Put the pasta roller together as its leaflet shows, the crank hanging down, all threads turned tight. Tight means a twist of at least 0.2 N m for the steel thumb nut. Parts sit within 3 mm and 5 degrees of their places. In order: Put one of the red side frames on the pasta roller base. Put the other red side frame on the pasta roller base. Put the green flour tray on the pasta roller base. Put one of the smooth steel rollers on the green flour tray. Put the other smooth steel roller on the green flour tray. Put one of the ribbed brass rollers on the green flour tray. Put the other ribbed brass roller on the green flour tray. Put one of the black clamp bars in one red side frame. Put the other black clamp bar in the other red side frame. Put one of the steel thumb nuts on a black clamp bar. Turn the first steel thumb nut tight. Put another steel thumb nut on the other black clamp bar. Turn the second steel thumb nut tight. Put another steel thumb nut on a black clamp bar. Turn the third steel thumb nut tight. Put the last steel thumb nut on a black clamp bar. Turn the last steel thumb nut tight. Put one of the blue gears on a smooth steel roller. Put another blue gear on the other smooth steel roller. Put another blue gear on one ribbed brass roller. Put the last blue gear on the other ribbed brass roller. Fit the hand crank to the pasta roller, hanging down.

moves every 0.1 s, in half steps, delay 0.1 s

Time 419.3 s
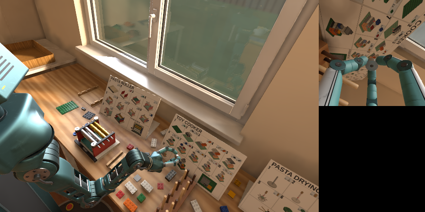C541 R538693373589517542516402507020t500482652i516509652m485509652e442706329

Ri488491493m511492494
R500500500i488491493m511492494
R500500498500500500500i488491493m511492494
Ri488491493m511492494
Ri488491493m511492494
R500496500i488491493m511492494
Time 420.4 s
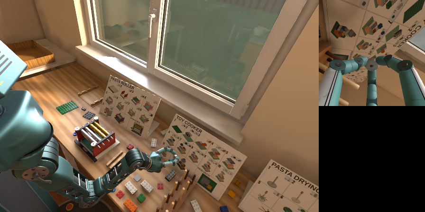C541 R538689373589519542517402508019t500482652i516509652m485509652e442701329

R500454500i489490494m511491494e502458500
R500448500t500511495i489490494m511491494e505456503
R500450500i489490494m511491494e506456501
R500454500i489490494m511491494e502458500
R500458500i489490494m511491494e500458500
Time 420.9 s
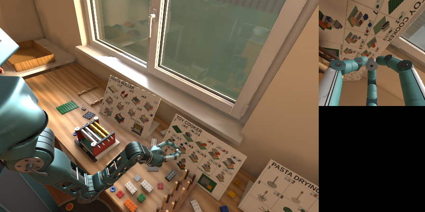C541 R538676373589519542517402508020t500482652i516509652m485509652e443689330

R500458500i489490494m511491494e500458500
R500460500i489490493m511491494e500458500
R500462500i489490493m511491494e498460500
R500460500i489490494m511491494e500460500
R500460500i489490494m511491494e500460500
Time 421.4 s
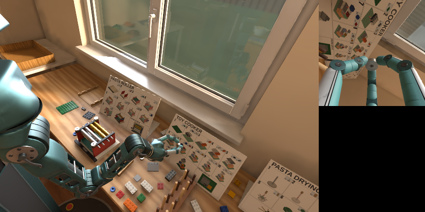C541 R538666373589519542517402508020t500482652i516509652m485509652e443680330

R500460500i489490494m511491494e498460500
R500458500i489490494m511491494e500458500
R500458500i489490494m511491494e498458500
R500456500i489490494m511491494e500458500
R500460500i489490494m510491494e498460500
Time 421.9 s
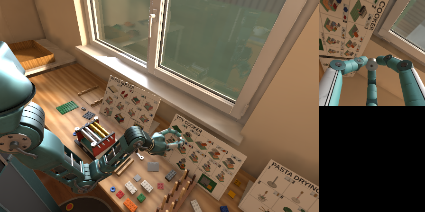C541 R538655373589519542517402508020t500482652i516509652m485509652e443669330

R500460500i489490493m510491494e498460500
R500458500i489490493m510491494e500458500
R500458500i489490494m510491494e498458500
R500458500i489490494m510491494e498458500
R498458500i489490494m510491494e500458500
